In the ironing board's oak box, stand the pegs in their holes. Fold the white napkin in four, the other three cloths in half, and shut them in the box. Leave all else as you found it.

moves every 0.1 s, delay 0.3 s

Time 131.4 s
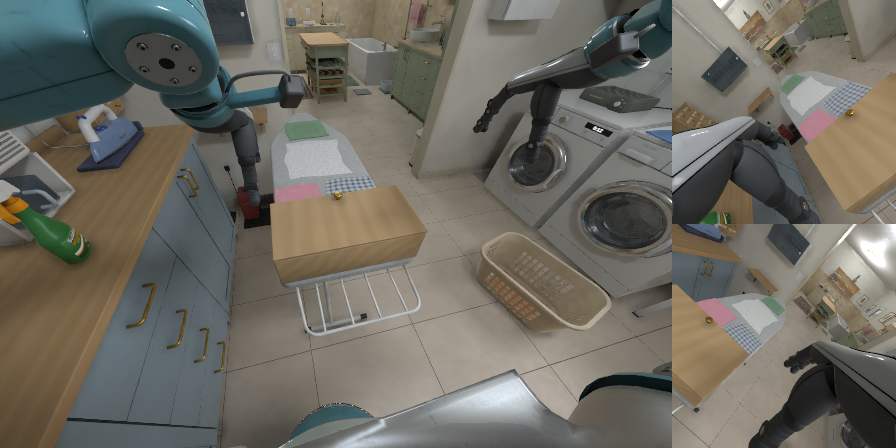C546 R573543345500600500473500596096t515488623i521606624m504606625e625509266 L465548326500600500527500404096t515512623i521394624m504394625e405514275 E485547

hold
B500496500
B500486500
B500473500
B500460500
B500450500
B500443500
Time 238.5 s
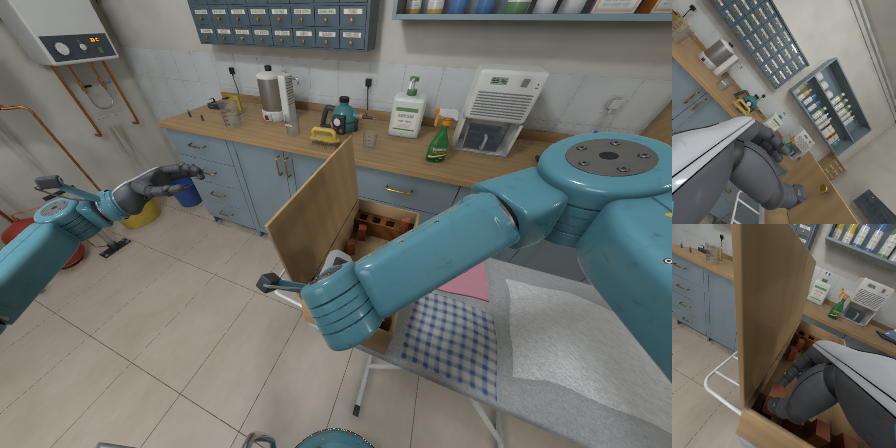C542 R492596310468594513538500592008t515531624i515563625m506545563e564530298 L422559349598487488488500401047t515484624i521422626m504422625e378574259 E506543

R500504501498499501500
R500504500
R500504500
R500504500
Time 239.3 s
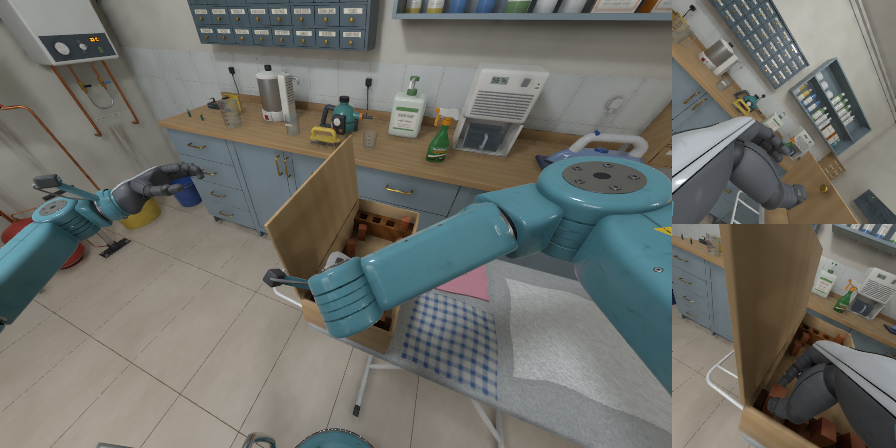C542 R492600311466594508537505593008t515531624i515563625m506545563e567536298 L422558349598487488488500401047t515484624i521422626m504422625e378573259 E506543

hold
Rt501505499i501495499
Rt501500500i500499500
Rt500499500i500501500
Rt500498500i500502500
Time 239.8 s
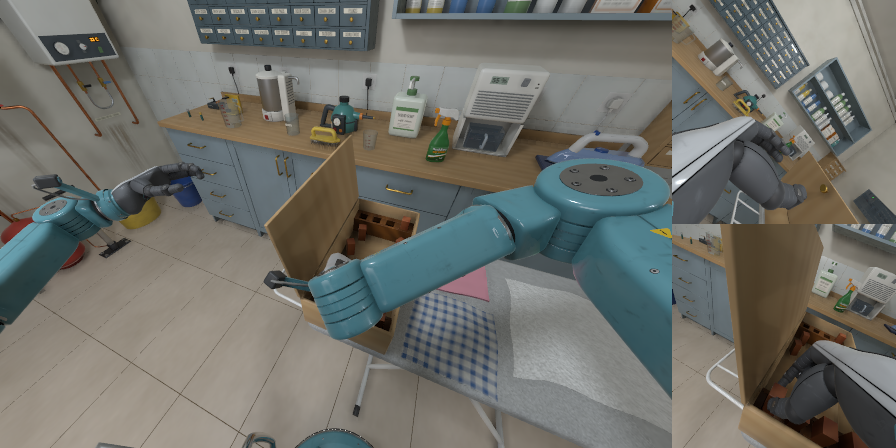C542 R492600311466594508537505593008t515531624i515563625m506545563e567537298 L422558349598487488488500401047t515484624i521422626m504422625e378573259 E506543

hold
hold
Rt500499500m500500501
Rm500500502
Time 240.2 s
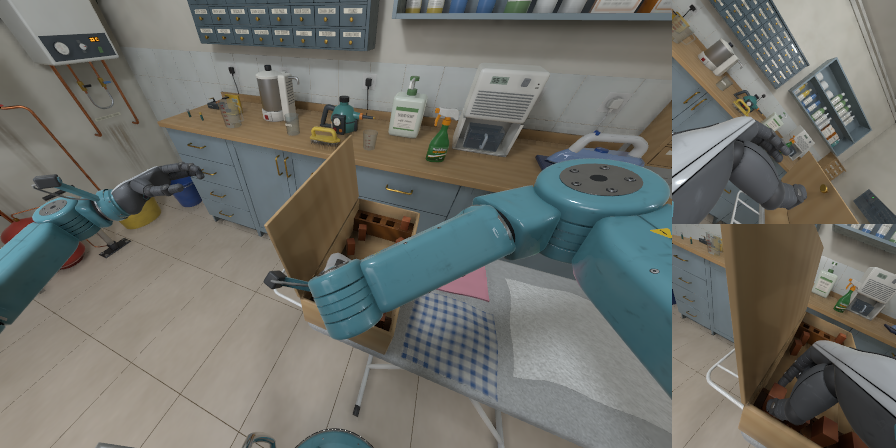C542 R492600311466594508537505593011t515529624i515566625m506545563e567537298 L422558349598487488488500401047t515484624i521422626m504422625e378573259 E506543

R500501500m500499507
Rm500499504
Rm500497505
R500498500m500499504
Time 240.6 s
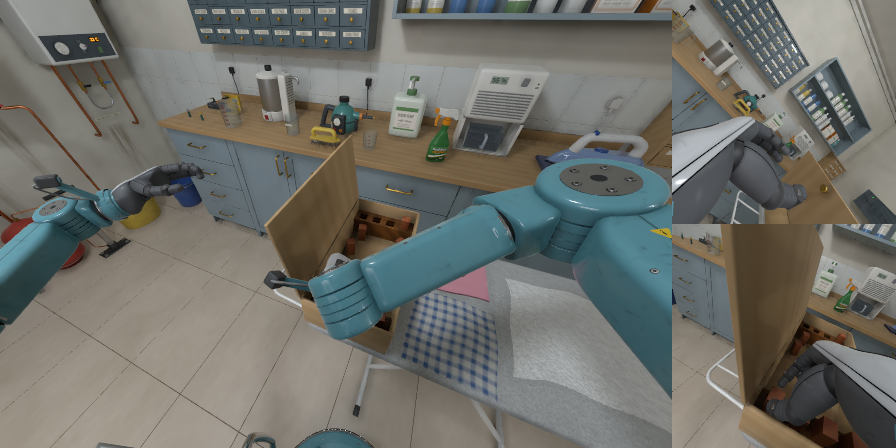C542 R492600311466594508537505593012t515528624i515566625m506545564e567537298 L422558349598487488488500401047t515484624i521422626m504422625e378573259 E506543

R500494500
R501489503
R503486507500498501500m500501502
R506487514501496502500
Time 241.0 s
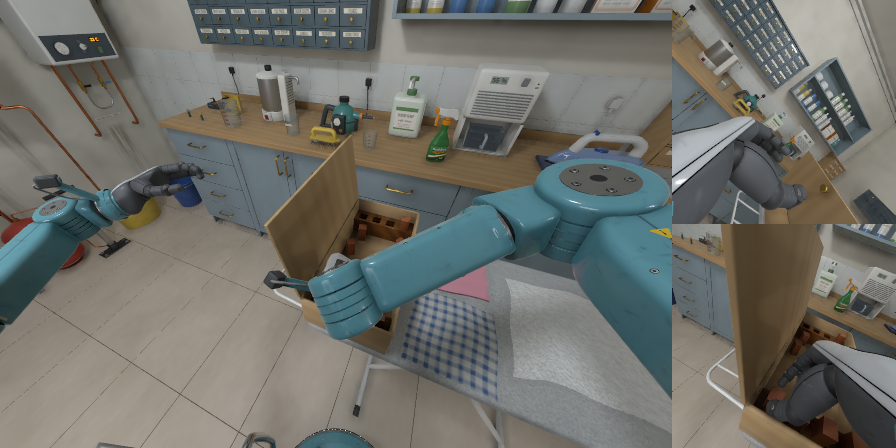C542 R492600311466594508537506593011t515528624i515566625m507542571e567537298 L422558349598487488488500401047t515484624i521422626m504422625e378573259 E506543

R510492521501494502500m500501502
R512498526502493502500t500499500e525495494
R512501529502492503500e527497493
R512501530502491503500e525500493
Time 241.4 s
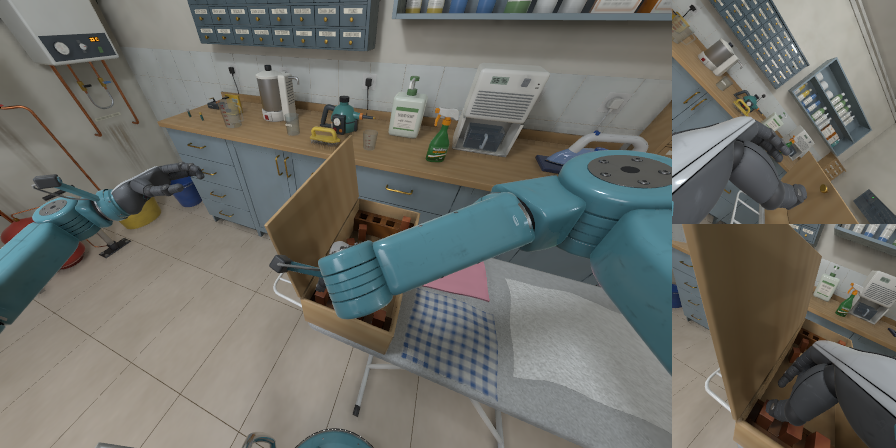C542 R494595316464593507532505594012t515528624i515566625m507543573e574534297 L422558349598487488488500401047t515484624i521422626m504422625e378573259 E506543

R513502530502491503500e524503493
R513502530502491503500i500501500e520502493
R513502530502491503500
R513501529502492503500
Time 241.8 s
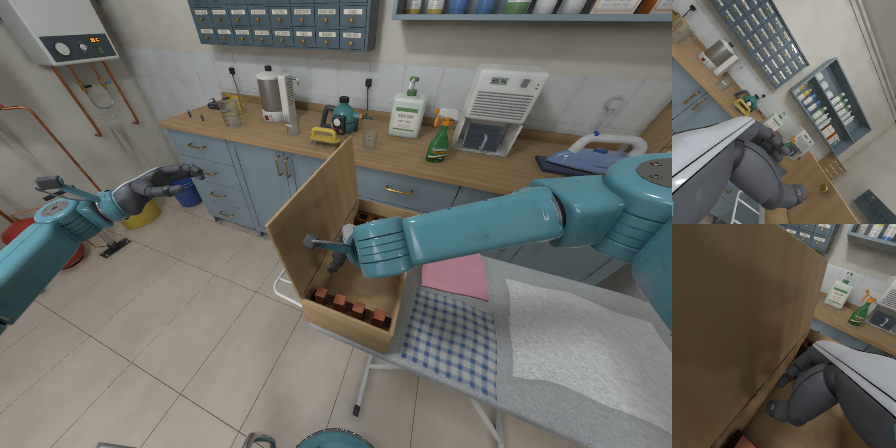C542 R499595329460591505520504598013t515527624i515566625m507544574e584534294 L422559349598487488488500401047t515484624i521422626m504422625e378573259 E506543

R513502529501492503500
R513502530501492503500t500499500
R513503530502492503500e506500497
R512505527502492503500e502499499
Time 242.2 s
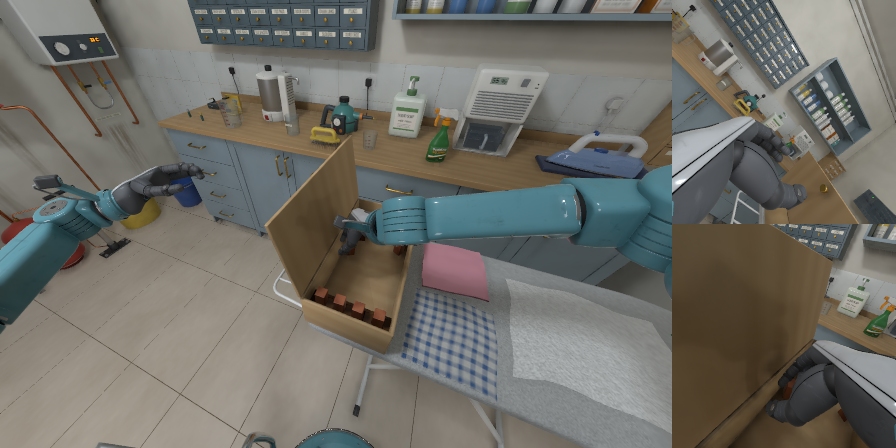C542 R504596340456590502509502600013t515527624i515567625m507544574e590534292 L422559349598487488488500401047t515484624i521422626m504422625e378573259 E506543

R510509522502493503500
R507515516501496502500
R503522509501498501500
R501522503
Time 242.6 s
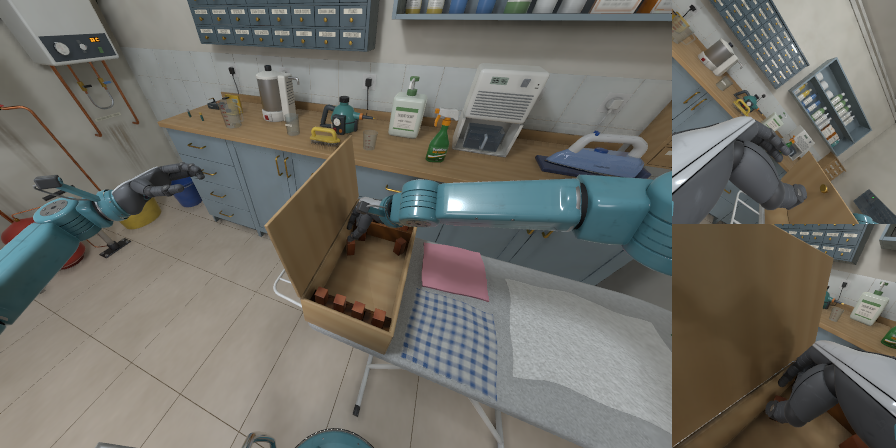C542 R509598352452588498496500600014t515526624i515567625m507544574e592535291 L422559349598487488488500401047t515484624i521422626m504422625e378573259 E506543

R500517500
R500509500
hold
R500501500
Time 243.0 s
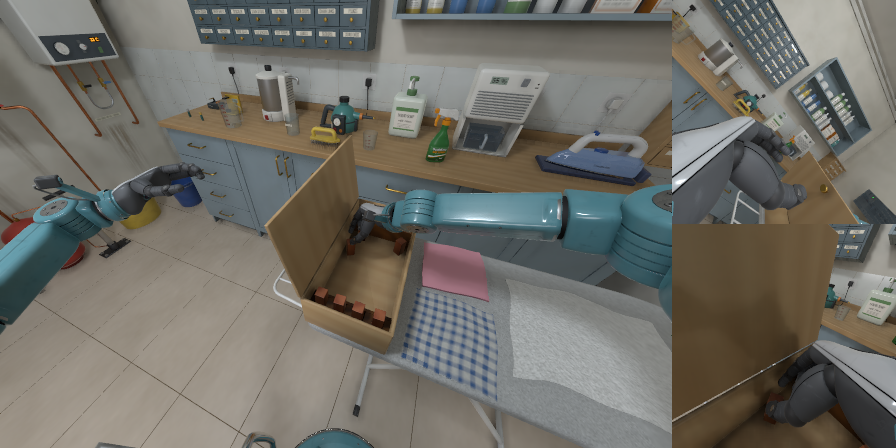C542 R510607355451587497494499600014t515526624i515567625m507544574e591541291 L422559349598487488488500401047t515484624i521422626m504422625e378573259 E506543

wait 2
R500501500
R500502500
R500504500
R500506500
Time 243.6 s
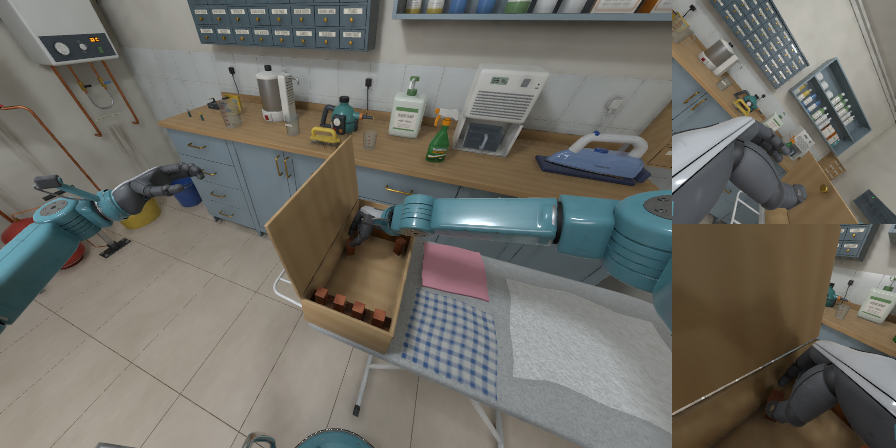C542 R510608355451587498494499600014t515526624i515567625m507544574e591542291 L422559349598487488488500401047t515484624i521422626m504422625e378573259 E506543

R500507500
R500506500
R500505500
R500503500
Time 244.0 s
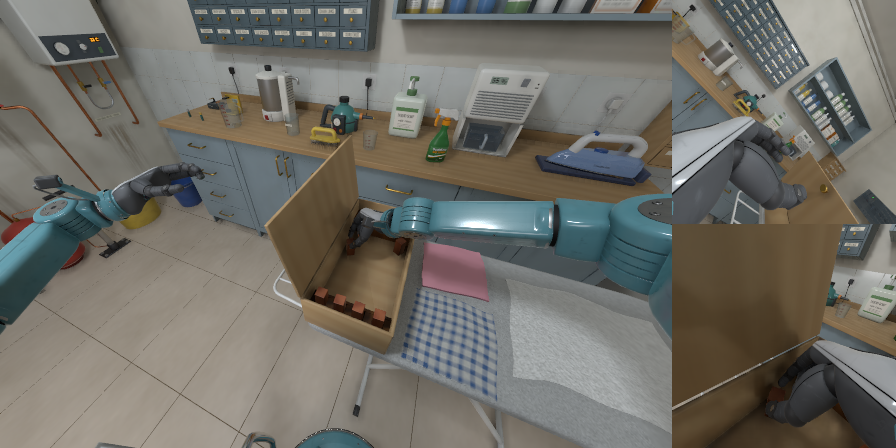C542 R510610355451587498494499600014t515526624i515567625m507544574e591544291 L422559349598487488488500401047t515484624i521422626m504422625e378573259 E506543

R500502500
hold
hold
hold
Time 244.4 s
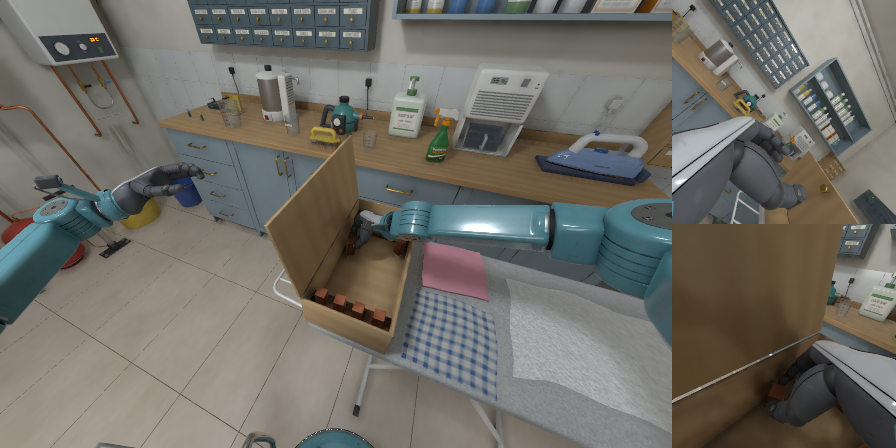C542 R510612355451587498494499600014t515526624i515567625m507544574e591545291 L422559349598487488488500401047t515484624i521422626m504422625e378573259 E506543

Rt500505500i500495500
hold
Rt500505500i500494500
Rt500501500i500498500
Rt501504498i501494498m500500499
Rt501509497i502491497m500500497
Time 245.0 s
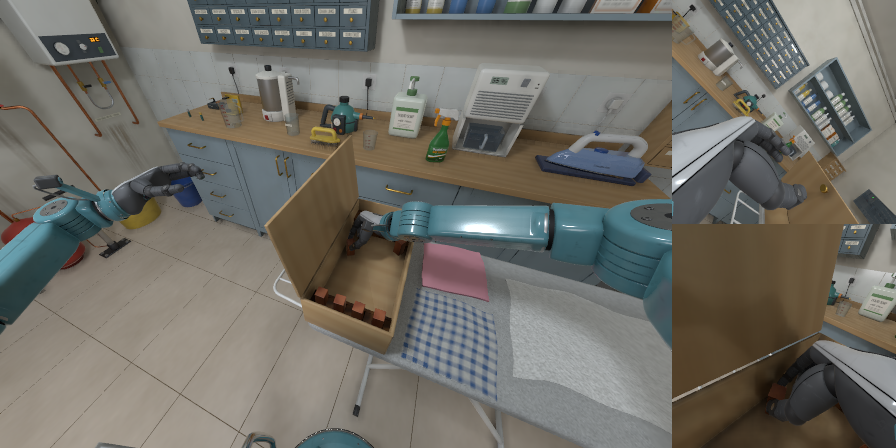C542 R510612355451587498494499600009t515529625i515564626m507544574e590545291 L422559349598487488488500401047t515484624i521422626m504422625e378573259 E506543

Rt501511497i502490497
Ri501491497m500500497
Rm500500497
Rm500500497
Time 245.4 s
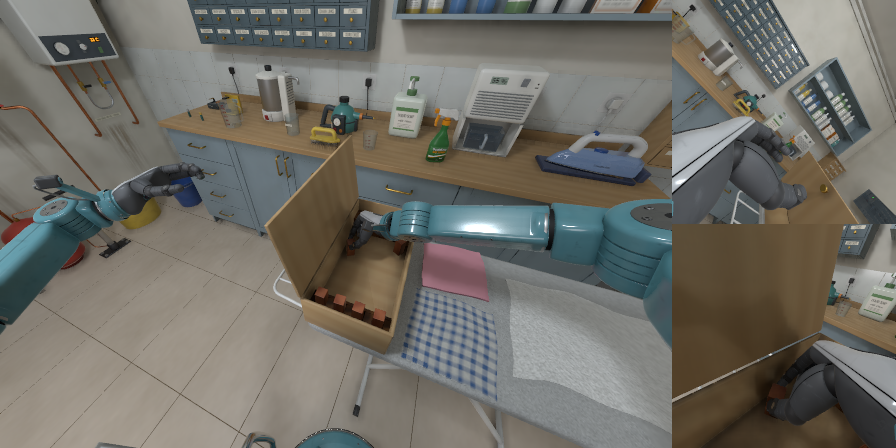C542 R510612355451587498494499600008t515530624i516562625m507544572e590545291 L422559349598487488488500401047t515484624i521422626m504422625e378573259 E506543

Rm500500497
hold
Rm500500497
R500498500
R500495500m500500497
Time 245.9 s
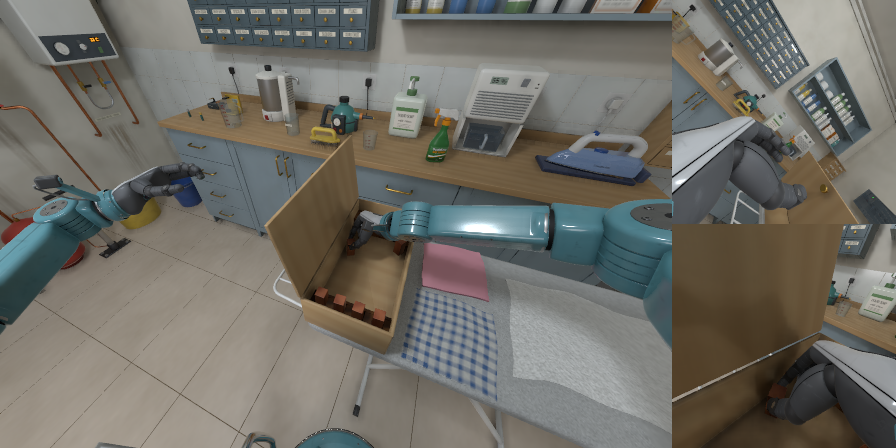C542 R510612355451587498494499600008t515530624i515562625m507544568e590545291 L422559349598487488488500401047t515484624i521422626m504422625e378573259 E506543

R500489500
R500482500m500501498e501484501
R500477500
R500476500
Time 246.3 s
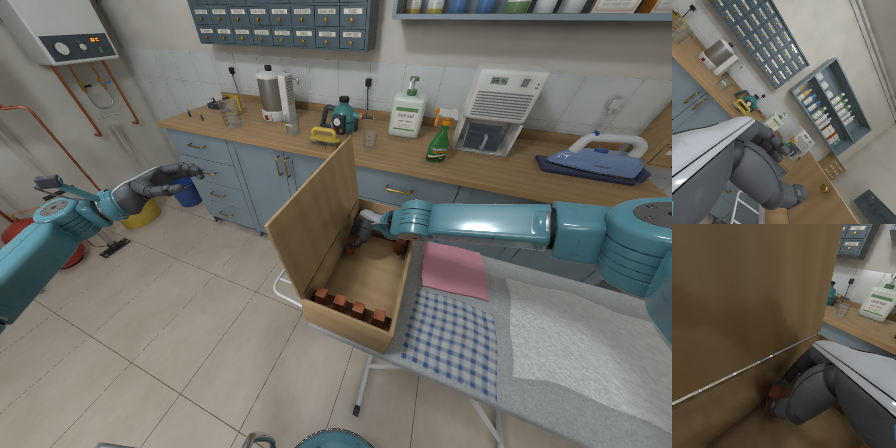C542 R510609355451587498494499600008t515530624i515562625m507544564e591544291 L422559349598487488488500401047t515484624i521422626m504422625e378573259 E506543

R501477502499501500500
R502480505499502500500
R504485509500505500500
R506492515500509500500
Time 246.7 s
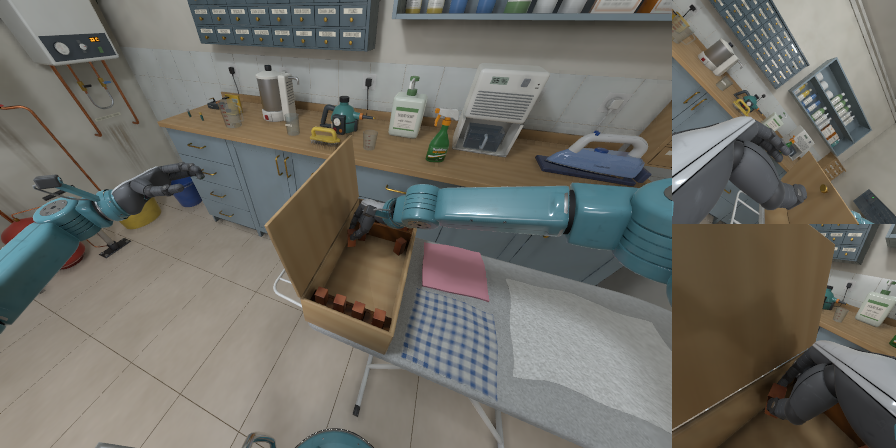C542 R510601355451587498494499600008t515530624i515562625m507545563e592538291 L422559349598487488488500401047t515484624i521422626m504422625e378573259 E506543

R508496519500512500500
R509498521500513500500
R510499522500514500500e492500503
R510499522500514500500e490500504
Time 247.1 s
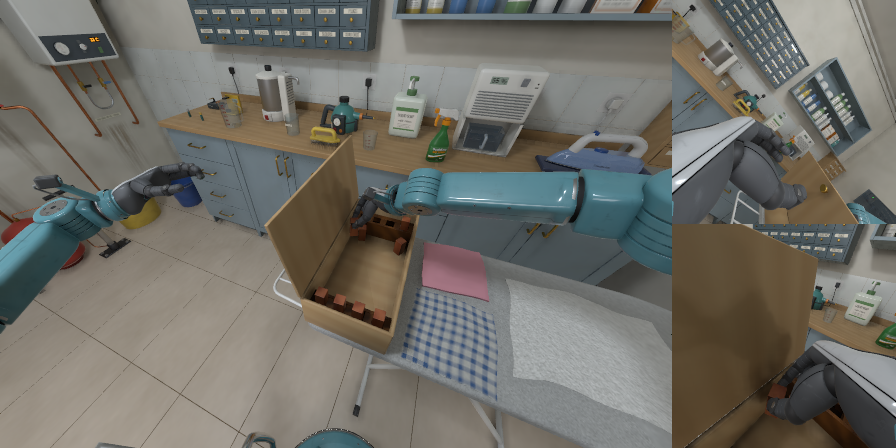C542 R513595361451587503506500600008t515530624i515562625m507545563e590535291 L422559349598487488488500401047t515484624i521422626m504422625e378573259 E506543

R510499522501514499500e488501505
R510499521501514499500e487502505
R509500520500513500500
R507502518500511500500
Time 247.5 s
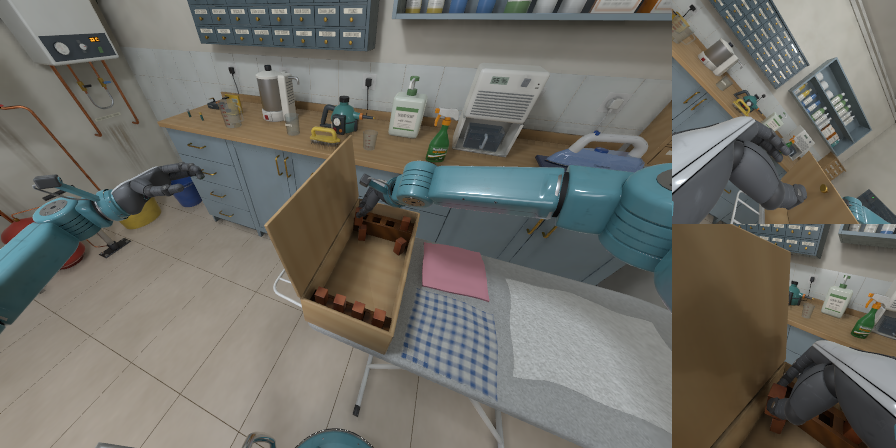C542 R517594371453587513526500597008t515530624i515562625m507545563e586535293 L422559349598487488488500401047t515484624i521422626m504422625e378573259 E506543

R506504514500508500500
R503504508500505500500
R502503503
R500502501501501500500
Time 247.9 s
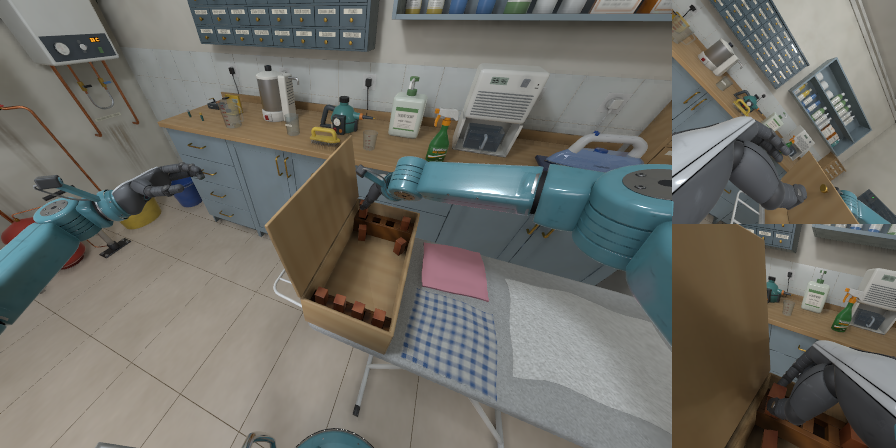C542 R520596379456587520541500591008t515530624i515562625m507545563e581537295 L422559349598487488488500401047t515484624i521422626m504422625e378574259 E506543

hold
hold
hold
R500501499502500499500
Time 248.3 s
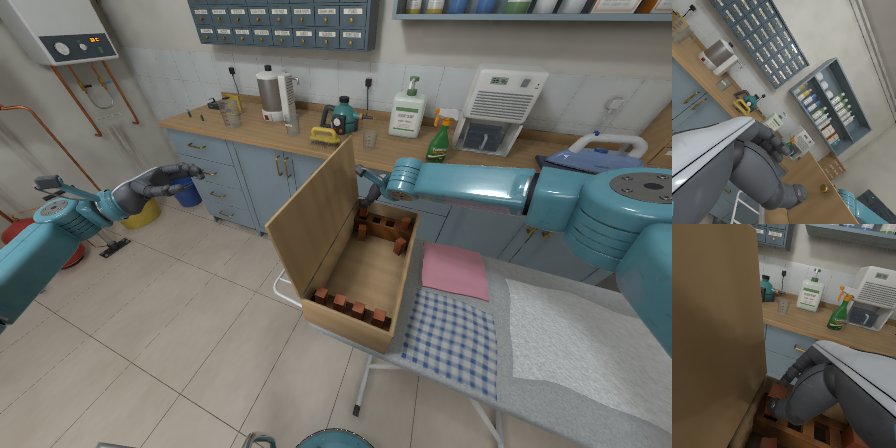C542 R521596380456587522544500590008t515530624i515562625m507545563e580538295 L422559349598487488488500401047t515484624i521422626m504422625e378574259 E506543

R499503498504500498500
R499505498505500498500
R500505499504500499500
R500505499503500500500
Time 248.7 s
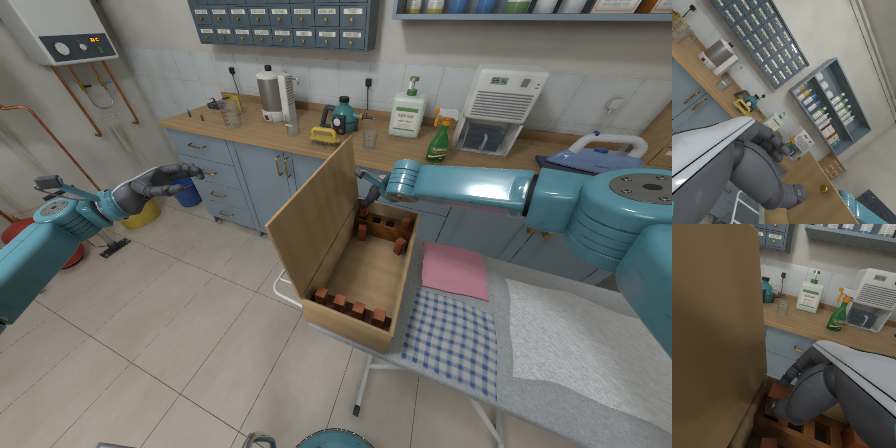C542 R520597379457587524543496590008t515530624i515562625m507545563e581539295 L422559349598487488488500401047t515484624i521422626m504422625e378574259 E506543

R500505500501500500500
R500504500
R500504500
R500504500
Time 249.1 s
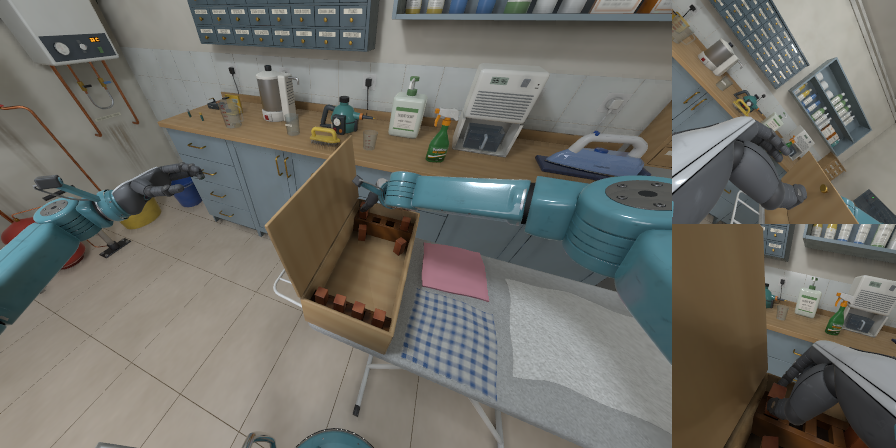C542 R520599379458586528543492590008t515530624i515562625m507545563e581540295 L422559349598487488488500401047t515484624i521422626m504422625e378573259 E506543

R500504500
hold
Rt500510497
hold
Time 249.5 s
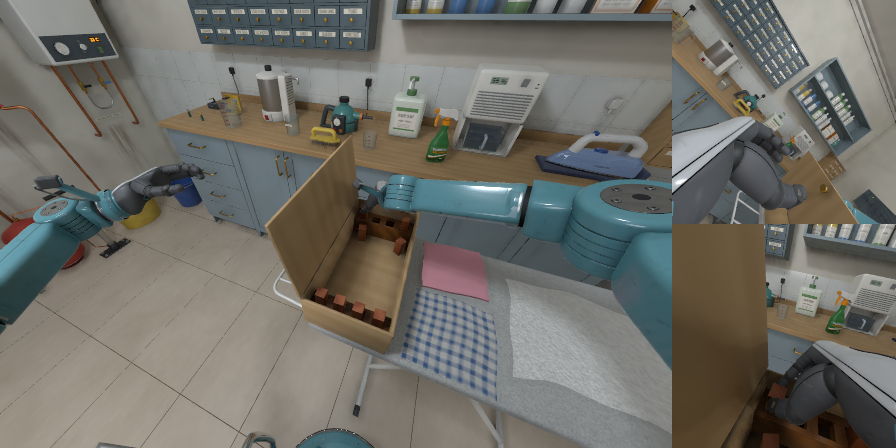C542 R521601379458587528543492590008t515530624i515562625m507545563e581541295 L422559349598487488488500401047t515484624i521422626m504422625e378574259 E506543

hold
Rt500505499i501495499
Rt501500500i500499500
Rt500499500i500501500
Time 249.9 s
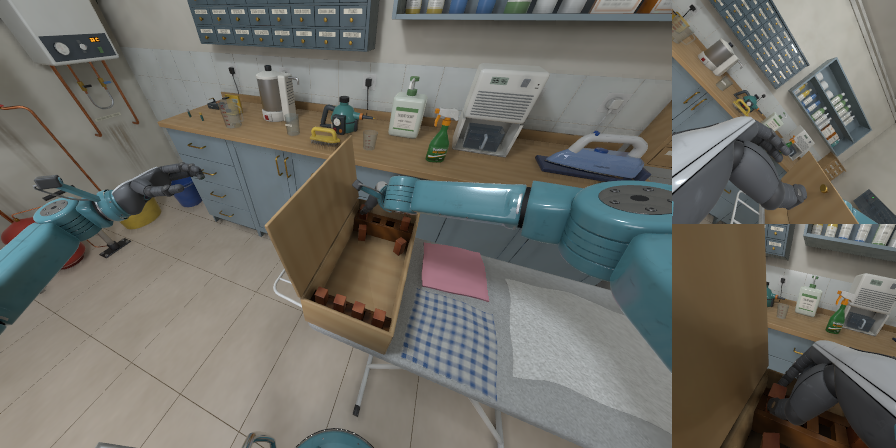C542 R520601379458587528543492590008t515530624i515563625m507545563e581542295 L422559349598487488488500401047t515484624i521422626m504422625e378574259 E506543

Rt500498500i500501500
Rt500499500
hold
hold
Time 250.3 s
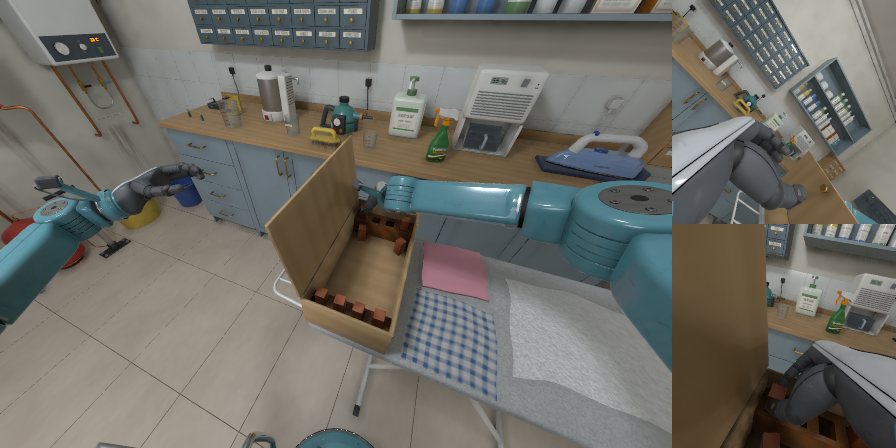C542 R520601379458587528543492590011t515529624i515564625m507545563e581542295 L422559349598487488488500401047t515484624i521422626m504422625e378574259 E506543

hold
hold
hold
R500496499i500501500
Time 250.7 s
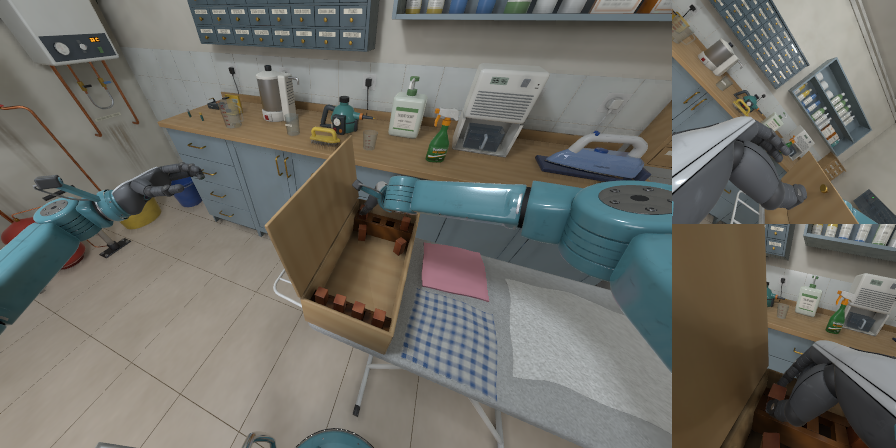C542 R520601379458587528543492590012t515528624i515564625m507545563e581542295 L422559349598487488488500401047t515484624i521422626m504422625e378574259 E506543

R501493499t500499500i500502500e502492500
R502488498501498499500
R502487496503496497500m500499505
R501490495505492495500t500499500i500501500m500498507
R500496495506489494500t500499500i500501500m499498508
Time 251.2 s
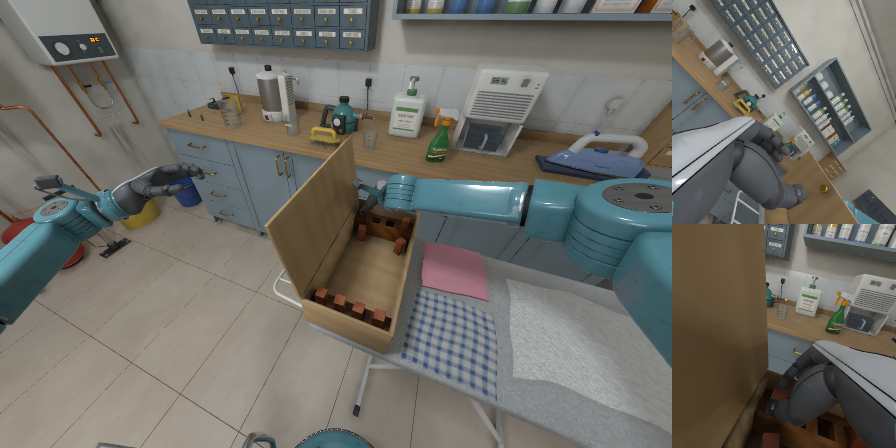C542 R521599379458587528543492590013t515528624i515566625m507545563e582539295 L422559349598487488488500401047t515484624i521422626m504422625e378573259 E506543

R500499496507487493500m499500505
R500500496508486493500m500501503
R499501496508486493500m500500502
R500501496508486492500m500500502e507498497
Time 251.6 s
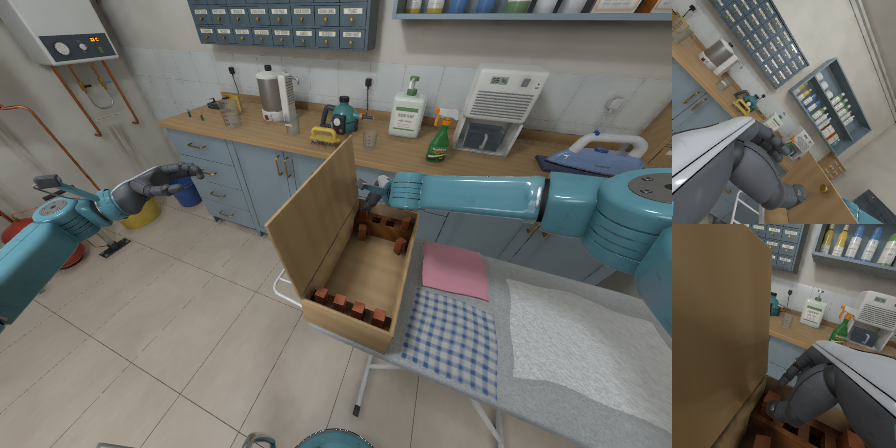C542 R521595377461587529533484593013t515527624i515567626m507543570e585537294 L422558349598487488488500401047t515484624i521422626m504422625e378573259 E506543

R499501496507486492500
R500500496507487492500
R500500496507487492500
R500501496507486492500
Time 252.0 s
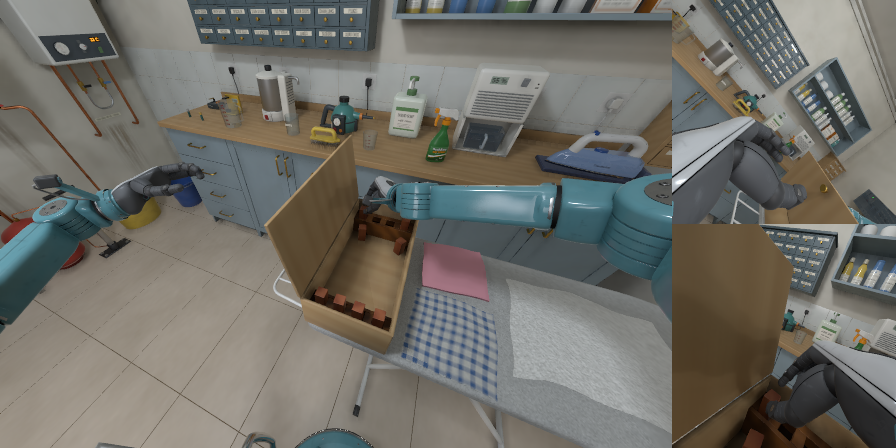C542 R521596375465588532508469595014t515527624i515568626m506543573e589537292 L422559349598487488488500401047t515484624i521422626m504422625e378573259 E506543

R500501496507486491500
R500501496507487491500
R499500496507487491500
R499500496506486491500
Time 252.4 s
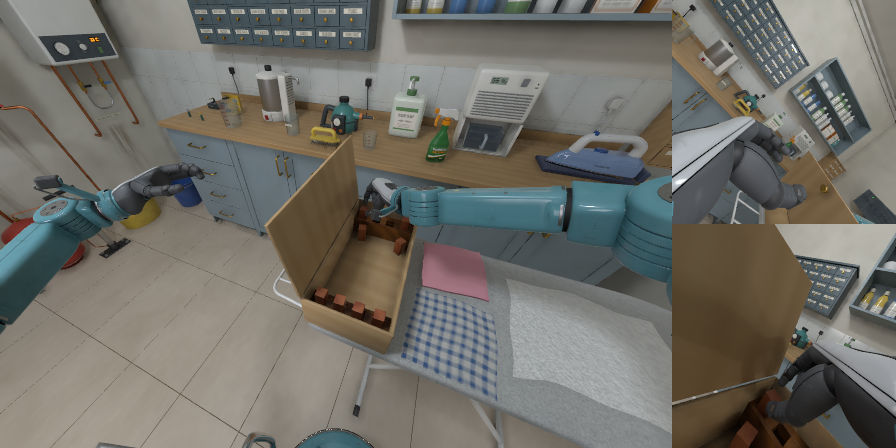C542 R521596374469589535485459590014t515527624i515568626m506543574e592537291 L422559349598487488488500401047t515484624i521422626m504422625e378573259 E506543

R500500496506486491500
R500500497506487491500
R500501496506487491500
R500501496505486491500
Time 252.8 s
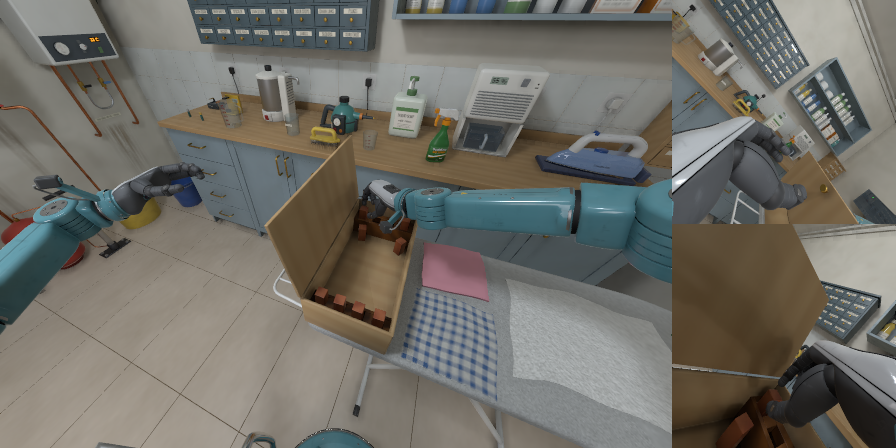C542 R521596372473589537465455582014t515527624i515567626m506543574e593537290 L422559349598487488488500401047t515484624i521422626m504422625e378573259 E506543

R500500496505486490500
R499499496505486490500
R499501496505487491500
R500501496505487491500
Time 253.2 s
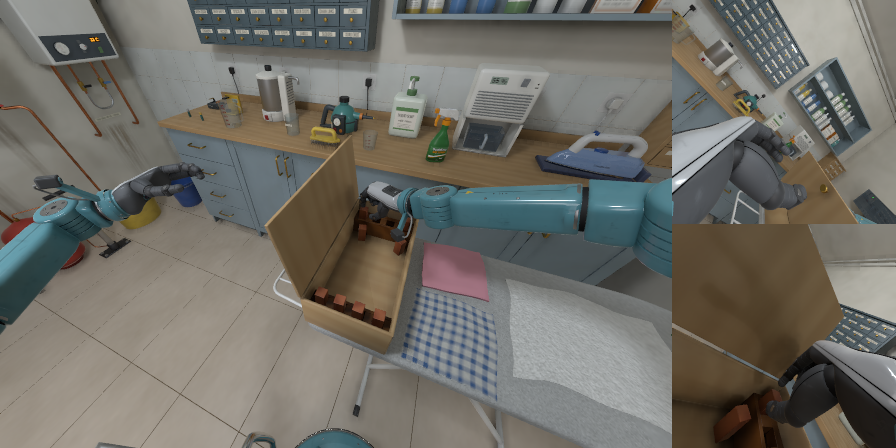C542 R521597371477589540443454569014t515527624i515567626m506543574e594535290 L422559349598487488488500401047t515484624i521422626m504422625e378573259 E506543

R500501496505486490500
R499500496505486490500
R499500496504487490500
R500500496504487490500
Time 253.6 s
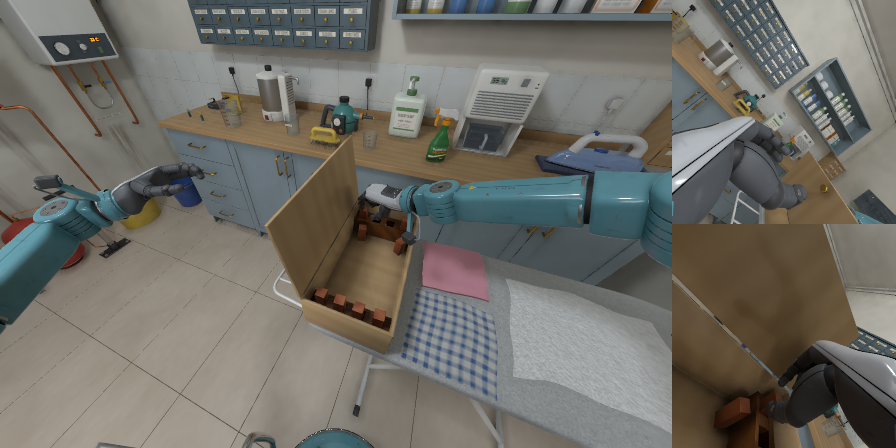C542 R521597369482588544423460550014t515527624i515567626m506543574e593531290 L422559349598487488488500401047t515484624i521422626m504422625e378573259 E506543

R500500496504486490500
R500501496504486490500
R499501496503486490500
R499501496503486490500
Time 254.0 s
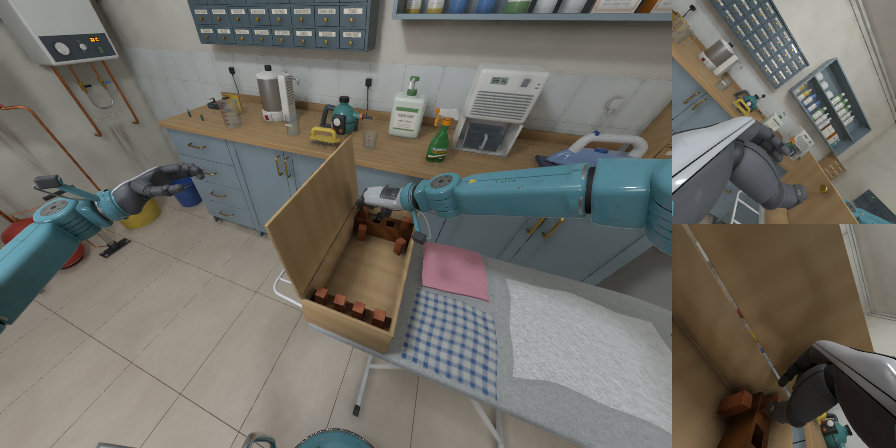C542 R521597367486587547410470530014t515527624i515567626m506543574e591528291 L422559349598487488488500401047t515484624i521422626m504422625e378573259 E506543

R500501497503487490500
R499503497503487491500e494499502
R499508500502490493500
R497515502501494495500
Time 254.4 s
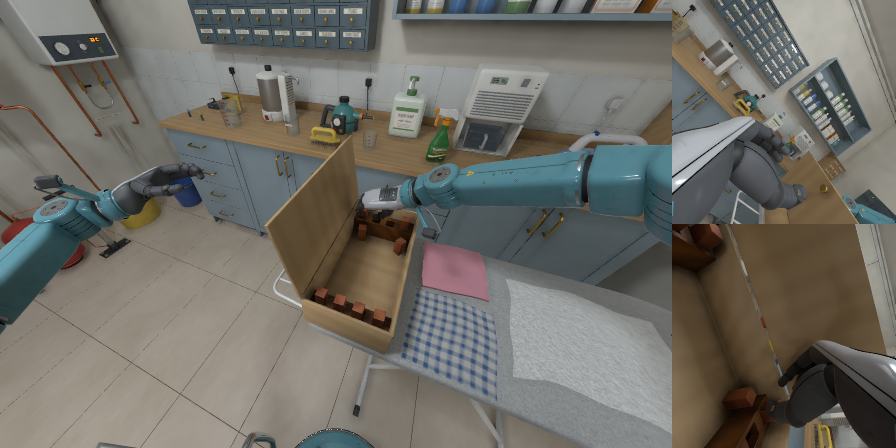C542 R521597366489587548403481512014t515527624i515567626m506543574e588525291 L422559349598487488488500401047t515484624i521422626m504422625e378573259 E506543

R496519505
R496522506500499499500
R497518506
R498512504
